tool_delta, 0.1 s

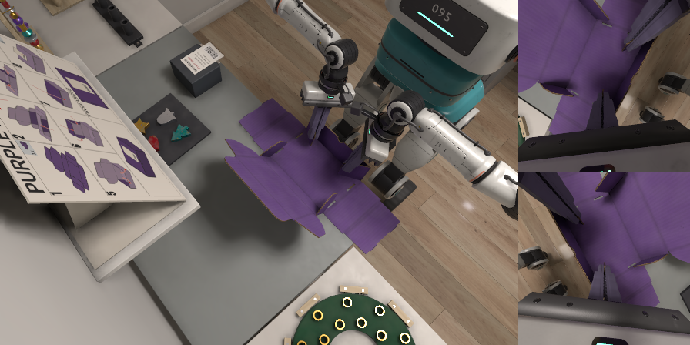R 154 911 536, -14 95 -27, -98 -16 -6, 3. L 243 910 432, -28 96 -8, 24 16 96, 2. Base. Camera 1767, 0 91 41, 100 0 0

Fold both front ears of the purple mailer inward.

R496514498491504532503 L496487497508506469498 B500500500
